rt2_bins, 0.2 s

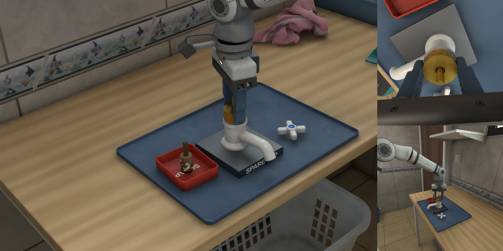R 633 -146 100, 0 0 -100, 69 -72 0, 43. Camera 247 750 698, 40 -74 -54, -89 -45 -6

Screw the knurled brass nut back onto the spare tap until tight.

0 128 129 128 128 128 127 177
